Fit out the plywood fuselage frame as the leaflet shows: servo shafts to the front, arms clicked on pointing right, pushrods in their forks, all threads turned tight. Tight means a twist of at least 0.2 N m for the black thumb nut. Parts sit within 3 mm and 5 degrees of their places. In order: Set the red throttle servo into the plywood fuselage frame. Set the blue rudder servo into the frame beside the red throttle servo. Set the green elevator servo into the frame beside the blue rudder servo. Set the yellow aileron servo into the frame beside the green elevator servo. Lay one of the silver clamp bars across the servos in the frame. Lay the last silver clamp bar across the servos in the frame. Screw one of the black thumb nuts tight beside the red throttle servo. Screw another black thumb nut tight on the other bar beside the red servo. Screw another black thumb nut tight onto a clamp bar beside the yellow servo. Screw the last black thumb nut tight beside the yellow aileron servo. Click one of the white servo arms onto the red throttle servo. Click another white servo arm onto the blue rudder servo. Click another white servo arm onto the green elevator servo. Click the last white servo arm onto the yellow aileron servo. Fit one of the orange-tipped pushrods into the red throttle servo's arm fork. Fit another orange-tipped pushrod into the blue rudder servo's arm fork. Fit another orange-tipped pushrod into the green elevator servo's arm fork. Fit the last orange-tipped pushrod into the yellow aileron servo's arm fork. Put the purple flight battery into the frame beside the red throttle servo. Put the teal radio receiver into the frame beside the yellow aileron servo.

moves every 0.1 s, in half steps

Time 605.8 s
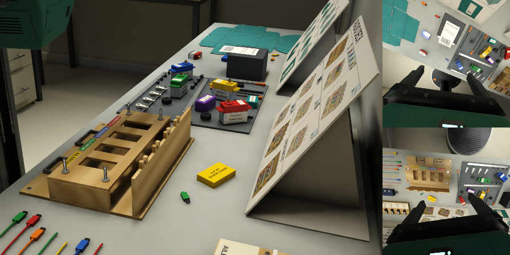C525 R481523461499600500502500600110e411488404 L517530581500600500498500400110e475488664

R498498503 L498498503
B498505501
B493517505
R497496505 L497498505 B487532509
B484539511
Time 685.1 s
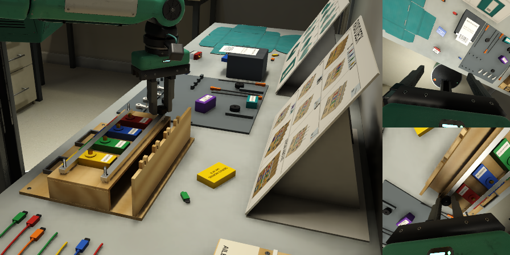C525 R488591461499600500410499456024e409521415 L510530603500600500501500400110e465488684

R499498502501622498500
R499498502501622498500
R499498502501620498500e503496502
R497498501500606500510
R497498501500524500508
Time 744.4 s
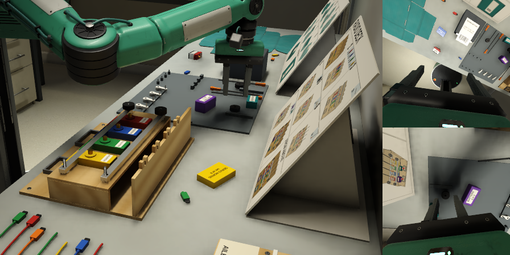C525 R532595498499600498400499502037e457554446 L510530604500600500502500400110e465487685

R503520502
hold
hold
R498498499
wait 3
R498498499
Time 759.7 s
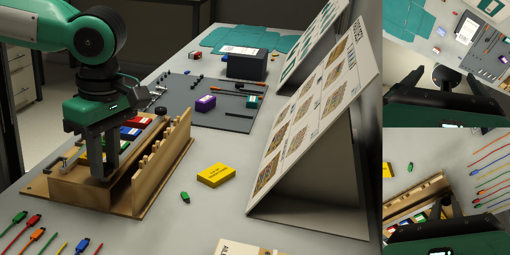C525 R470590399499600500436499423024e380520413 L510530603500600500501500400110e464488685

R498496499498620499500
R498496499498620499500
R498496499498620499500
R498496499498620499500
R497496501500620500500
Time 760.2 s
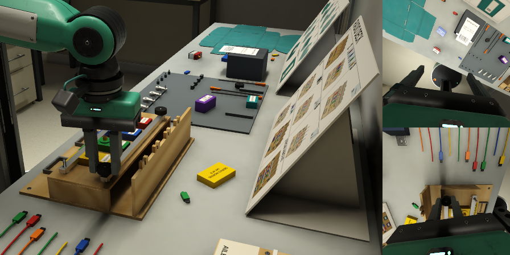C525 R470590399500600500402500521024e380520413 L510530603500600500502500400110e464488685

R497496501500620500500
R497496501500622500500
R497496501500622500500
R497496501500604500510e506508499
R497496501500524500508
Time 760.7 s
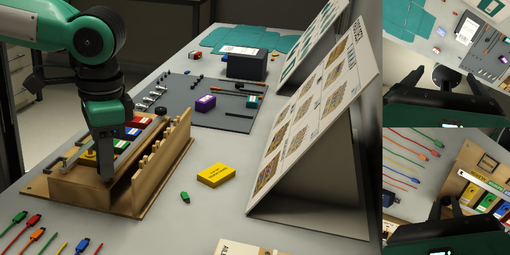C525 R470590399500600499470500595026e380519413 L510530603500600500502500400110e464488685

R497496501500436500500
R499498502500388500500
R499498502500380500500
R499498502499380502500
R498496503497380501500
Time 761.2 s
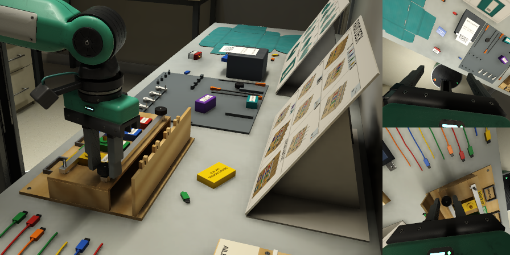C525 R470590399499600500409499541032e380519413 L510530603500600500501500400110e464488685

R498496503500380500500
R497496501500378500500e506508499
R499498502500378500500
R499498502500380500500
R499498502500380500500
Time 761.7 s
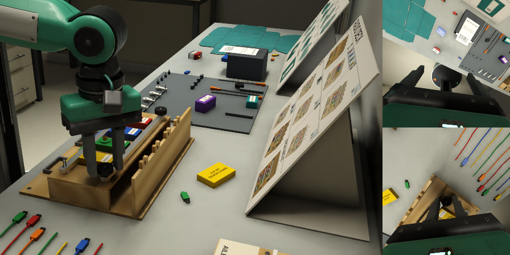C525 R470590399499600499421499438032e380520413 L510530603500600500502500400110e464488685

R499498502500378500500
R496498502500380500500
R496496502500380500500e498508499
R499496502500380500500
R499496502500378500500
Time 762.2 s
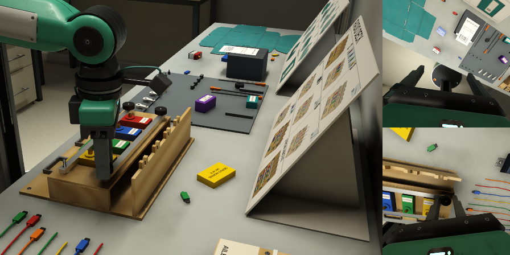C525 R470590399499600499519499402032e380520413 L510530603500600500501500400110e464488685

R499498502500378500500
R499496502500380500500
R498498503500380500500
R496498502500380500500
R497498501500380500500
